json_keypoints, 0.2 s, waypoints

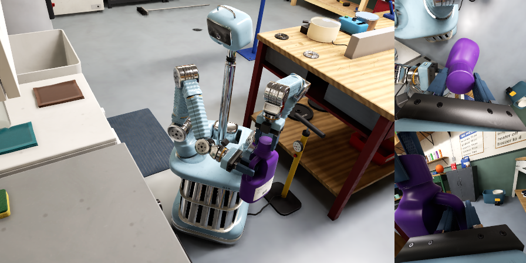R 395 190 -28, 30 96 -3, 96 -30 0, 26. L 331 214 64, 5 3 -100, 33 94 4, 57. Camera 1284 164 845, -76 -18 -63, -27 96 6
{"right": {"points": [359.7, 75.4, -24.5, 373.1, 196.8, -27.6, 417.1, 183.2, -27.6]}, "left": {"points": [324.7, 210.6, 183.7, 343.6, 250.0, 65.5, 318.0, 177.5, 62.3]}}

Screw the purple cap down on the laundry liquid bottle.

{"right": {"points": [361.7, 76.8, -23.1, 385.9, 194.8, -23.3, 405.3, 189.0, -24.1]}, "left": {"points": [324.7, 211.5, 184.0, 345.6, 240.6, 64.6, 313.0, 181.6, 63.6]}}
